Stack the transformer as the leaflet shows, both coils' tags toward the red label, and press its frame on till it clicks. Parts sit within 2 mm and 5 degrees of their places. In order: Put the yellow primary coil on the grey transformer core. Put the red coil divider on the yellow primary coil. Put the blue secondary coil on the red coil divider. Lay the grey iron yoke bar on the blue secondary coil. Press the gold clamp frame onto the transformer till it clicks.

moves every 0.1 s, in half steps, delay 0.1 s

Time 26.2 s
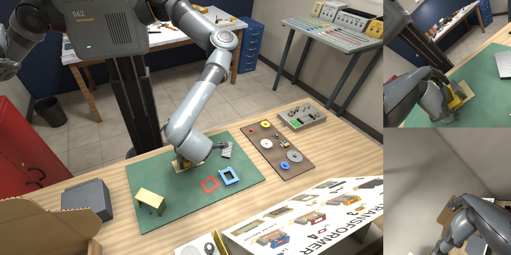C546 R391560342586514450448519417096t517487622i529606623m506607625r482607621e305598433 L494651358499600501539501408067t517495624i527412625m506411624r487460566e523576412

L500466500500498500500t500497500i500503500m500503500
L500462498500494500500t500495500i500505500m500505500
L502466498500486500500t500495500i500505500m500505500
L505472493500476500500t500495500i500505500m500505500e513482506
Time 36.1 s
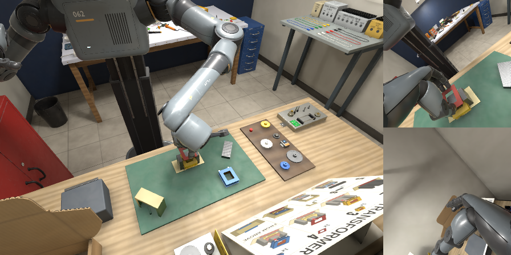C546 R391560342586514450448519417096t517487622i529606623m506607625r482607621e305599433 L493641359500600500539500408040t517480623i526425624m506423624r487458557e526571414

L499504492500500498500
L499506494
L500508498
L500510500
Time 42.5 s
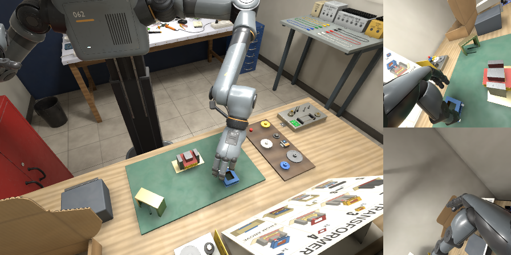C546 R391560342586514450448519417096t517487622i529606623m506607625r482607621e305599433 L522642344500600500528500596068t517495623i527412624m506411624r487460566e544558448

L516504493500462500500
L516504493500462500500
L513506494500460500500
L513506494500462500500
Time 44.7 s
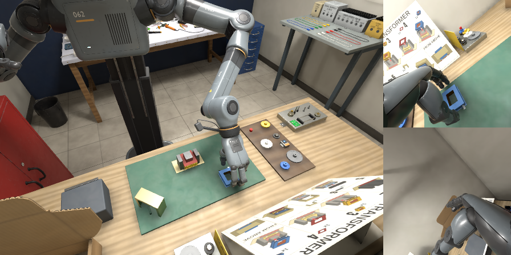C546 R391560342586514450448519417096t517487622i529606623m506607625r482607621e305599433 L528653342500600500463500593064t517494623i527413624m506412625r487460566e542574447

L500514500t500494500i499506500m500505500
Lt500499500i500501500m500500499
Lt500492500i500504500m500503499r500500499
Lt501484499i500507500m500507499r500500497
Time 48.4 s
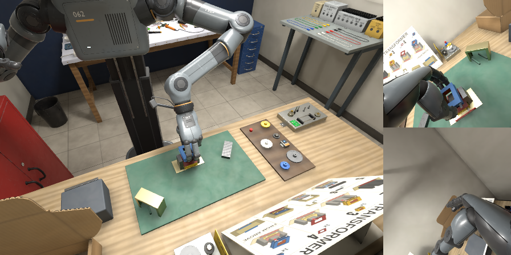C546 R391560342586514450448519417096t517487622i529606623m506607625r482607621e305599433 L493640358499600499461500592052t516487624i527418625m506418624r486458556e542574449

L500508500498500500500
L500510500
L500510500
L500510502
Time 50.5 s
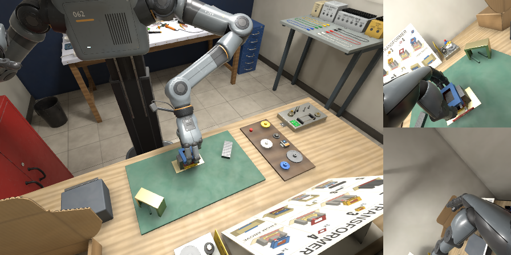C546 R391560342586514450448519417096t517487622i529606623m506607625r482607621e305599433 L493644358499600499460501592052t516487624i527419625m506418624r486458556e541576449

L500500500
hold
hold
L500506500
L500512500
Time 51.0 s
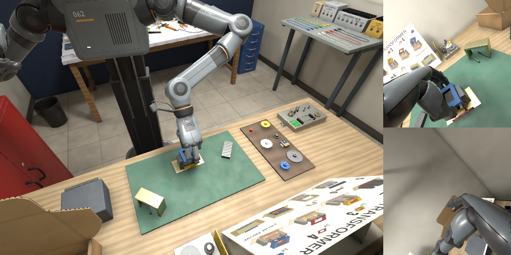C546 R391560342586514450448519417096t517487622i529606623m506607625r482607621e305599433 L493644358499600499460501592052t516487624i527419625m506418624r486458556e541576449

L500514502t503480497m500510499
L498512502t503485498i499508499m500507499
Lt501495500i500503500m500502500
L500502500t499500500i500499500m500499500
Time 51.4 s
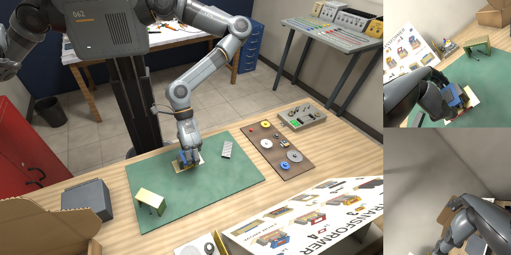C546 R391560342586514450448519417096t517487622i529606623m506607625r482607621e305599433 L493647358499600499460501592053t517487624i527418625m506418625r486458556e541578449

Lt499501500i500499500m500499500
Lt500502500i500498500m500498500
Lt500502500i500498500m500498500
Lt500506500i501494500m500494500r500501502
Lt500506500m500495500r500501505
Li500497500m500497500r500500506
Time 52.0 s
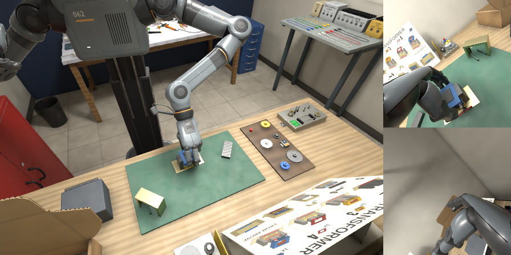C546 R391560342586514450448519417096t517487622i529606623m506607625r482607621e305599433 L493647358499600499460501592062t516492624i527413625m506413625r487458557e541578449

Lr500501505
Lr500501505
Lr500501504
Lr500501503
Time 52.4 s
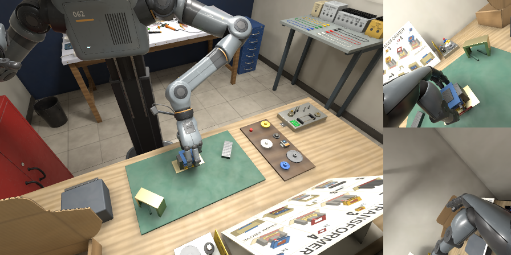C546 R391560342586514450448519417096t517487622i529606623m506607625r482607621e305599433 L493647358499600499460501592067t516495624i527412625m506412625r487459564e541578449

Lt501499500
Lr500500501
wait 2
L500482500
L500466502t500497500i500502500m500503500
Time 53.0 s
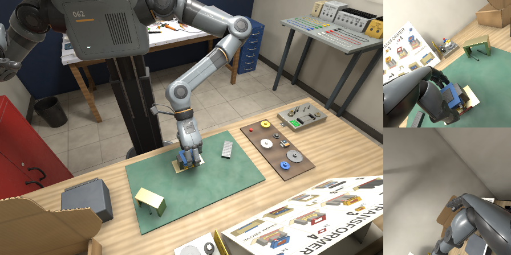C546 R391560342586514450448519417096t517487622i529606623m506607625r482607621e305599433 L493645358499600499460501592067t517495624i527412625m506412625r487460567e541577449

L504466503500494500500t500492500i499508500m500508500
L509472504500488500500t500499500i500500499m500501500
L523482508500480500500t500494500i500502500m500503500r500500499
L540490515500470498500t500499500i500502500m500502500r500500501e506484509
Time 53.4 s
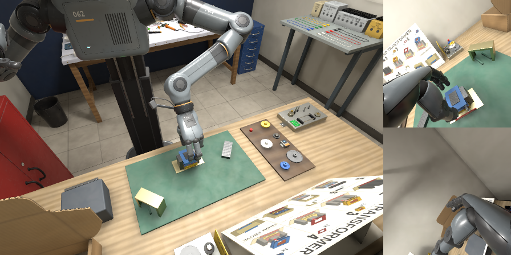C546 R391560342586514450448519417096t517487622i529606623m506607625r482607621e305599433 L495639359499600498452501588059t517491624i527415624m506416625r487460566e542574450

L553500522502466500500t500496500i499506500m500505500r500500501
L559502523502464500500t500496500m500505500r500500501
L561506525500462498500t499500500i500501500m500501500
L562508525500462498500t500492499i500503500m500504499r500500498
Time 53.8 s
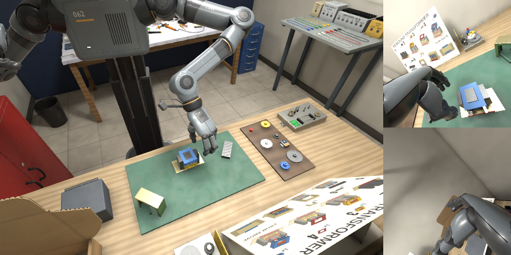C546 R391560342586514450448519417096t517487622i529606623m506607625r482607621e305599433 L508640364500600499430501571050t517486624i527420624m506421625r487460567e543571454

L562510525502462500500t500499500i500502500m500502500r500500499
L563510523502462500500t500496500i500503500m500503500
L559514523502462500500t500501500i500501500m500500501r500500501
L555516522502464498500m500499500
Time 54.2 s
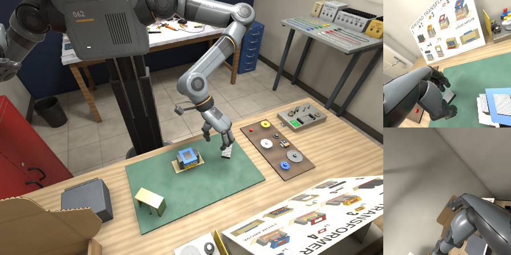C546 R391560342586514450448519417096t517487622i529606623m506607625r482607621e305599433 L521642369499600500412500548044t517483624i526422625m506423625r487460566e544569457

L547514519500470498500t500501500m500499500e501494504
L536512515500476500500
L523510508500482500500
L513510504502486500500
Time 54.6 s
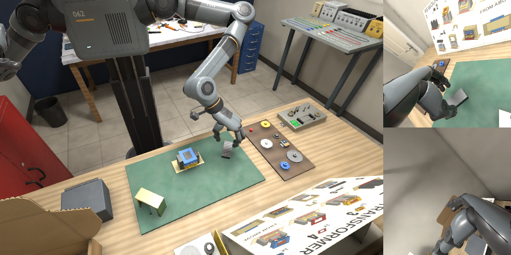C546 R391560342586514450448519417096t517487622i529606623m506607625r482607621e305598433 L530645372499600500405500530046t517484623i526422625m506422625r487460567e544569458

L506506503
L502504500500496498500
hold
hold
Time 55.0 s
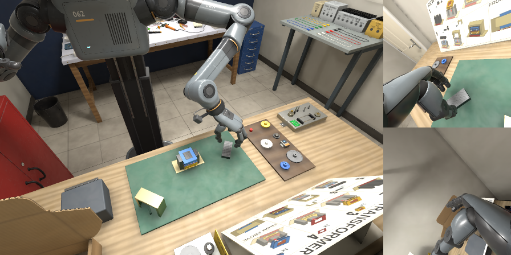C546 R391560342586514450448519417096t517487622i529606623m506607625r482607621e305599433 L530646372500600500404500526046t517484623i526422625m506422625r487460567e544570457

hold
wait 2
L498508500
L498518498
L498524498500502500500
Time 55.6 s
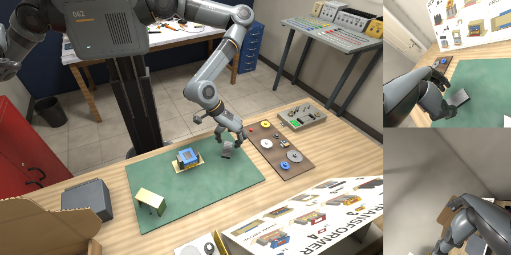C546 R391560342586514450448519417096t517487622i529606623m506607625r482607621e305599433 L530648372500600500404500527046t517484623i526422625m506422625r487460567e543572457

L498526500
L500528500
L500528500
L500524500
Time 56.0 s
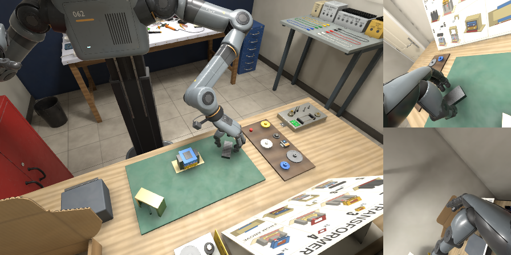C546 R391560342586514450448519417096t517487622i529606623m506607625r482607621e305599433 L530654372500600500404500527046t517484623i526422625m506422625r487460567e542575456

L500518502
L500510502
L500502500
hold
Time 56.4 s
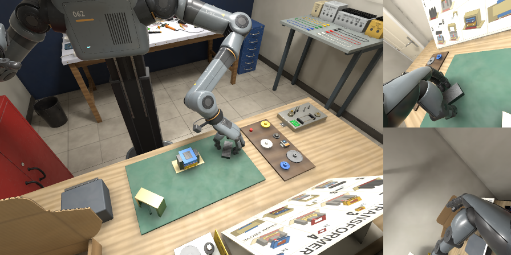C546 R391560342586514450448519417096t517487622i529606623m506607625r482607621e305598433 L530656372500600500404500527046t517484623i526422625m506422625r487460567e542577456

hold
Lt500494500i499505500m500506500
Lt500489500i499511500m500511500
Lt500488500i499512500m500512500
Lt500496500i500505500m500505500
Lt501495499i500503499m500502499r500500499
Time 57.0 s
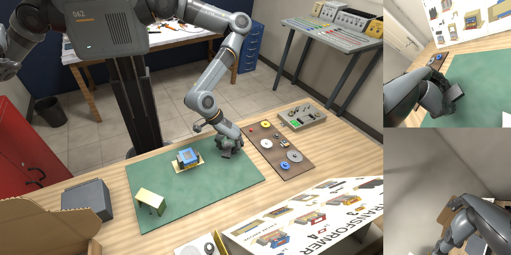C546 R391560342586514450448519417096t517487622i529606623m506607625r482607621e305599433 L530656372501600500404501527029t517476624i526430625m506431625r487460567e542577456

Lt501487496i500505498m500505497r500500497
Lt502482495i499508498m500508497
Lm500508497r500500497
Lt501483496i499511498m500510497r500500497
Lr500500497
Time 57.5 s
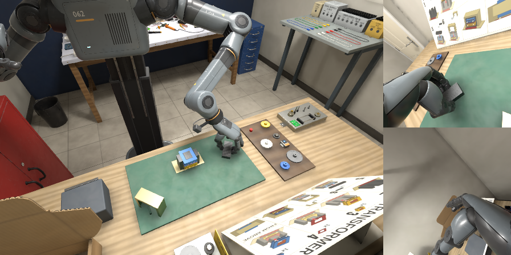C546 R391560342586514450448519417096t517487622i529606623m506607625r482607621e305599433 L530656372500600500404500527027t517474623i526430624m506430624r487460564e542577456

Lr500500497
Lr500500497
hold
L498492500r500499497
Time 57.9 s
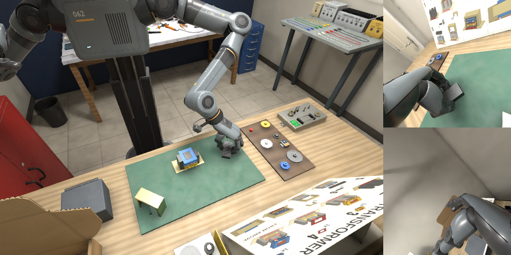C546 R391560342586514450448519417096t517487622i529606623m506607625r482607621e305599433 L530656372500600500404500527027t517474623i526430625m506431624r487459560e542577456

L498478500
L494462497500506500500
L483456493500518500500t502482495r500499499
L470456486500528500500
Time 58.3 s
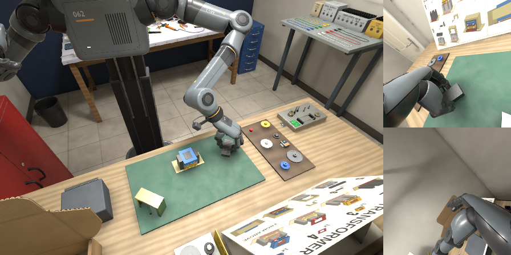C546 R391560342586514450448519417096t517487622i529606623m506607625r482607621e305599433 L529651372500600500405500531027t516474623i526431625m506431624r487459557e543573457

L456460482500532500500e505478495
L447466480500534500500e504482491
L443472478500536502500
L441478477500536502500
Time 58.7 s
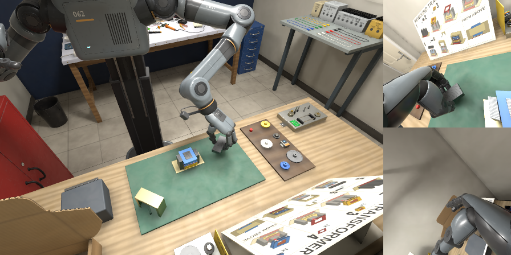C546 R391560342586514450448519417096t517487622i529606623m506607625r482607621e305599433 L519643368500600500415500553027t516474623i526431625m506431624r487458557e544570456

L439478477498538500500
L441482479498536500500
L443484478500536500500
L443488478500536502500
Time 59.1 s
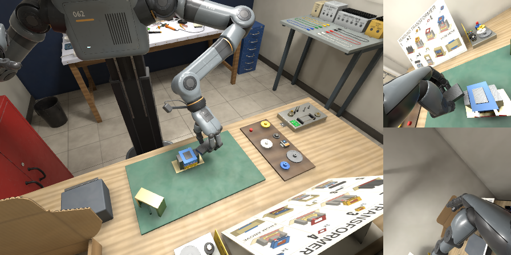C546 R391560342586514450448519417096t517487622i529606623m506607625r482607621e305599433 L506639363500600500433500574027t516474623i526431625m506431624r487458557e543572452

L447492480500534502500
L452494483498532500500
L464496487498528500500
L477502492500520502500
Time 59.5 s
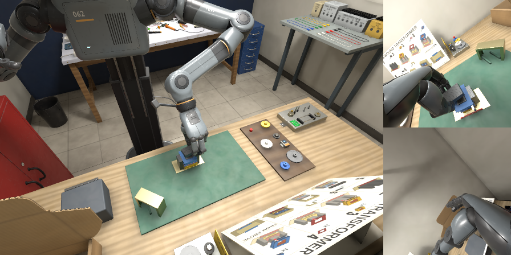C546 R391560342586514450448519417096t517487622i529606623m506607625r482607621e305599433 L495638359500600500454501589027t516474623i526431625m506431624r487458557e542574449

L487506496500514502500
L492508499500508500500e501496496
L498508500
L500506498
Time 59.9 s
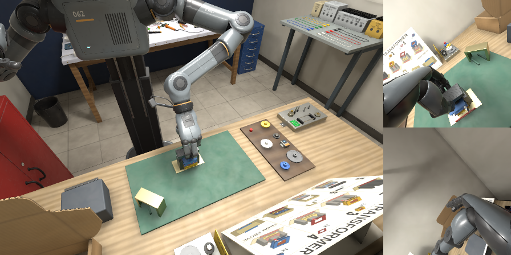C546 R391560342586514450448519417096t517487622i529606623m506607625r482607621e305599433 L492640358500600500463500593027t516474623i526431625m506431624r487458557e542574448

L500502500
hold
hold
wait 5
L500500502500498500500
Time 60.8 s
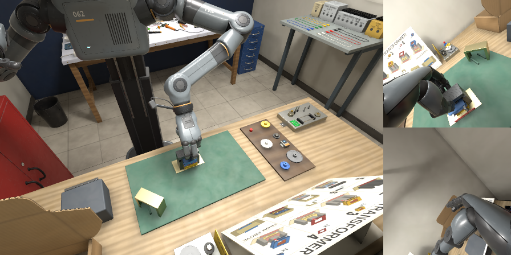C546 R391560342586514450448519417096t517487622i529606623m506607625r482607621e305599433 L492641358500600500462500593027t516474623i526431625m506431624r487458557e542574448

L502504502500494500500
L500506502
L500506500
L500506500
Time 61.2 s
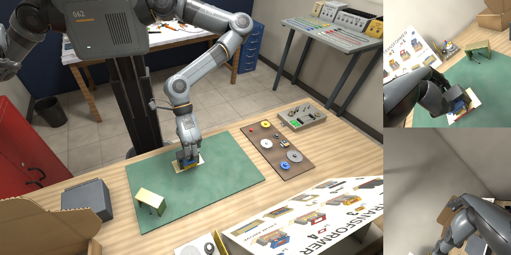C546 R391560342586514450448519417096t517487622i529606623m506607625r482607621e305599433 L493642358500600500460500592027t516474623i526431625m506431624r487458557e541575448

L500506500t502486496i500507498m500507498
Lt501495499i500502499m500502499
Lt500501500i500499500m500499500
Lt500501500i500499500m500499500
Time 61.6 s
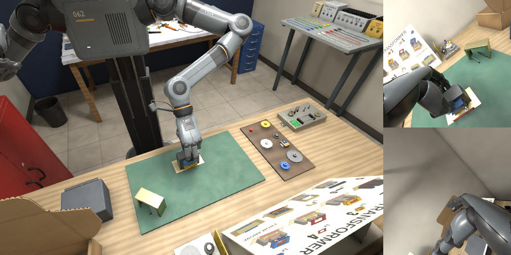C546 R391560342586514450448519417096t517487622i529606623m506607625r482607621e305599433 L493643358500600500460500592030t517476624i526429625m506429625r487458557e541576448

Lt500502500i500498500m500498500
Lt500502500i500498500m500498500
Lt500506500i501495500m500494500r500501501
Lt500506500m500495500r500501505
Li500496500
Lr500501506
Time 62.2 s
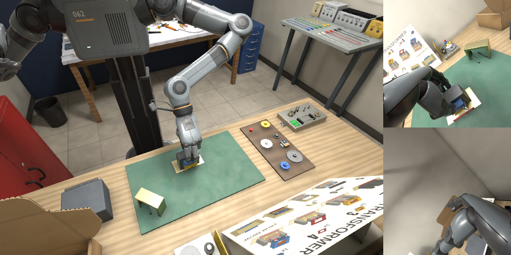C546 R391560342586514450448519417096t517487622i529606623m506607625r482607621e305599433 L493643358500600500460500592041t517482623i526425625m506424625r487459560e541576448

Lr500501505
Lr500501504
Lr500500503
hold
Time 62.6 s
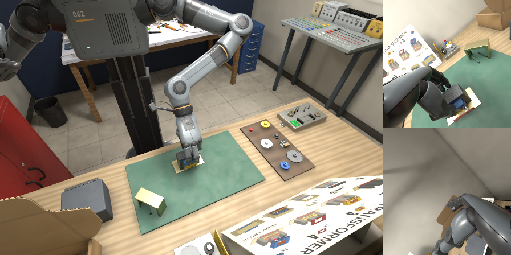C546 R391560342586514450448519417096t517487622i529606623m506607625r482607621e305599433 L493643358500600500460500592043t516483623i526423625m506423625r487460566e541576448

hold
L500484500
L498468500t500503500i500497500m500497500
L495466493500494500500t500508500i501492500m500492500
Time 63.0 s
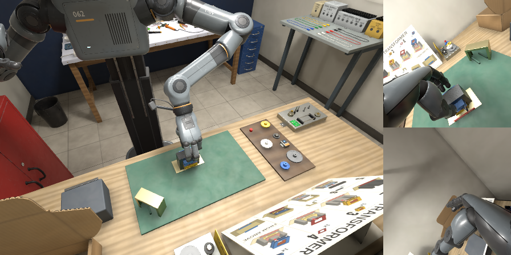C546 R391560342586514450448519417096t517487622i529606623m506607625r482607621e305599433 L492639358500600500460500592044t516483623i526423625m506423625r487460567e542574448

L489472484500486500500t500514500i501487500m500486500
L474480463500478500500t500517500i502484500m500483500
L462486442500472500500t501517500i501485500m500482500
L452490428502466500500t500515499i501489500m500486499
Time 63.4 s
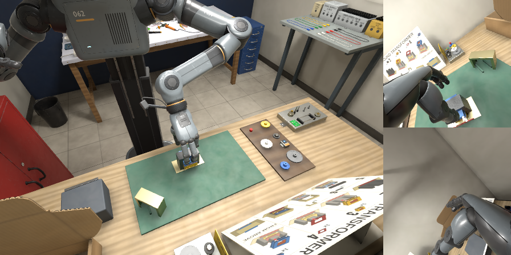C546 R391560342586514450448519417096t517487622i529606623m506607625r482607621e305599433 L487635350500600499446500584079t516501624i528406625m506405625r487460567e537580438

L447492423502464500500e431538396
L443494423500464498500t500504499i500497500m500496500
L445498423500464498500i500497500
L446500425500466500500
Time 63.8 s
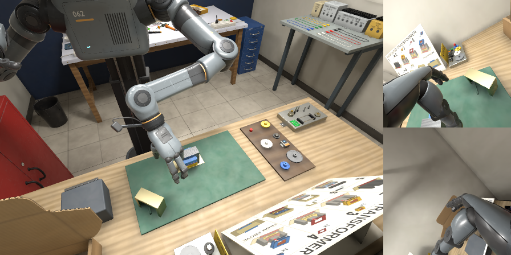C546 R391560342586514450448519417096t517487622i529606623m506607625r482607621e305598433 L476633333500600501425500566096t517509623i529398625m506396624r487460567e520587416

L452502430498468500500
L461506444498472500500
L471508458500478500500
L481508472500484500500
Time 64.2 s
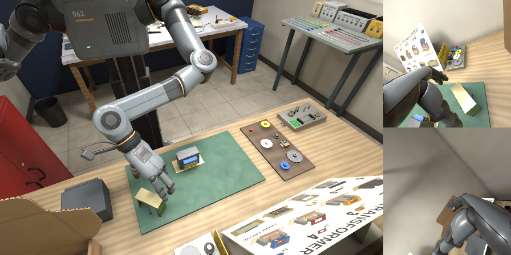C546 R391560342586514450448519417096t517487622i529606623m506607625r482607621e305598433 L466634320500600501413499549096t517509623i529397625m506396625r487460567e502588403

L489506484498488500500
L495504493498492500500
L500504498
hold
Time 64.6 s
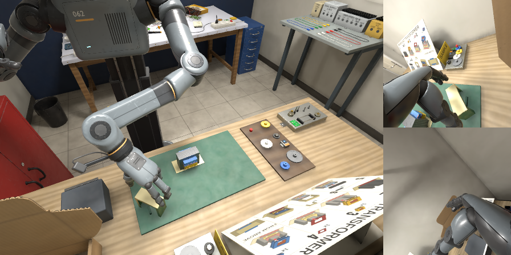C546 R391560342586514450448519417096t517487622i529606623m506607625r482607621e305598433 L465636318500600500410500543096t517509623i529397625m506396625r487460567e498588401

hold
L500500500
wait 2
L500506498
L501510496
L501512496
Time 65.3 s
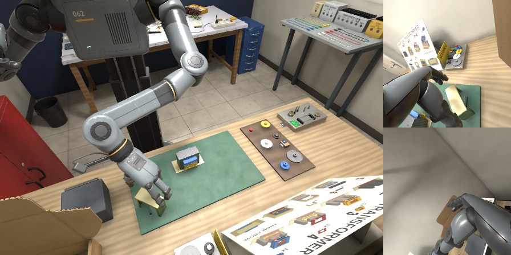C546 R391560342586514450448519417096t517487622i529606623m506607625r482607621e305598433 L465637318500600500410500543096t517509623i529397625m506396625r487460567e497589401

L501514496
L500522498e498500498
L500528500t500494501i500503500m500503500
L500528500t500488501i499509500m500508500
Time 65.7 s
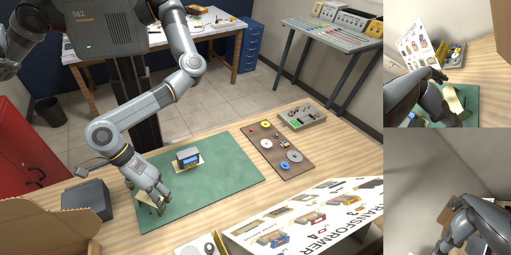C546 R391560342586514450448519417096t517487622i529606623m506607625r482607621e305599433 L465641317500600500410500543096t517509623i529397625m506396625r487460567e497589401

L500522500t500487501i499512500m500512500
L500512500t500495500i499510500m500512500
Lt500501500i500498500m500505500
Lt500493501i500502501m500501500
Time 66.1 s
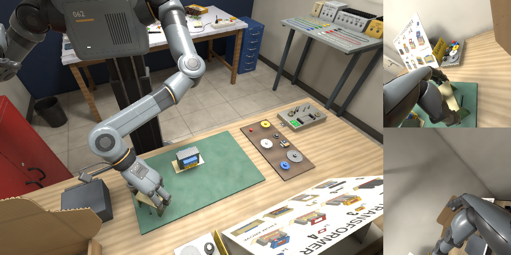C546 R391560342586514450448519417096t517487622i529606623m506607625r482607621e305599433 L465644317500600500410500543078t517501623i528406625m506406625r487460567e496590402

Lt501480501i499507501m500505500r500500498
Lt501470499i499514500m500511499r500500497
Lt502470498i499515500m500513499
Lr500500497
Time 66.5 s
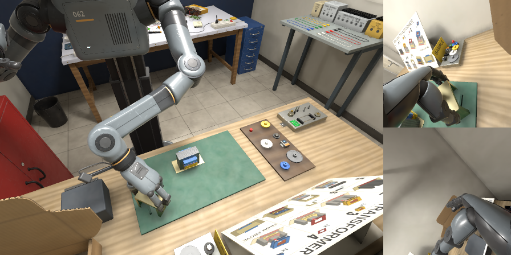C546 R391560342586514450448519417096t517487622i529606623m506607625r482607621e305599433 L465645317500600500410500543076t516498624i528406625m506406624r487460565e496590402

Lr500500497
hold
Lr500500497
L502498500
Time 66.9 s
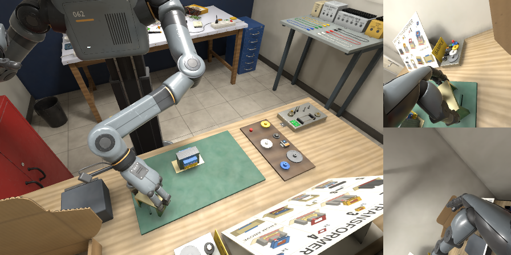C546 R391560342586514450448519417096t517487622i529606623m506607625r482607621e305599433 L465645317500600500410500543075t516498624i528406625m506406624r487459561e496590402

L502484500
L500470500i499515501r500499497
L500464500500506500500
L501466504500512500500
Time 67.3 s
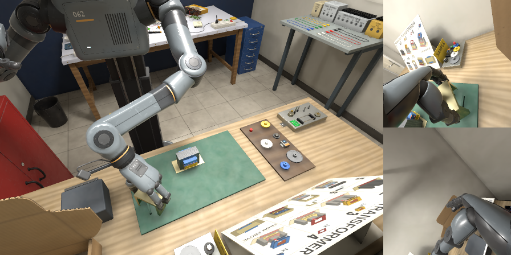C546 R391560342586514450448519417096t517487622i529606623m506607625r482607621e305599433 L465640317500600500411500545075t516498624i528406625m506406624r487459558e497589401

L506470509500522500500
L510476514500530500500r500499499
L515478519500534500500e555486524
L515480521500536500500
